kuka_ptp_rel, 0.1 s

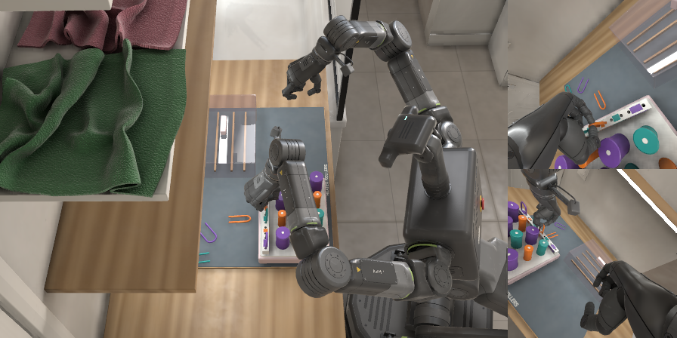R joints 144 48 -75 94 -76 93 -156, 515 -190 1063, 0 0 -100, 86 51 0, 17, tips 17 24 106, 17 70 108, 6 43 75, -10 40 66, -21 39 60. L joints 145 24 -97 89 98 -102 81, 550 103 948, -26 1 -97, -89 -38 23, 0, tips 18 -37 106, 19 -54 109, 7 -45 63, -10 -43 56, -22 -42 51. Torso joints 85. Base. Camera 345 879 2328, 16 -53 -83, -97 -24 -3

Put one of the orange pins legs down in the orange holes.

R: GRIP(17.5)
L: GRIP(0.7)
L: SET_thumb({thumb_x 0.0, thumb_y 1.3, thumb_z 0.2})
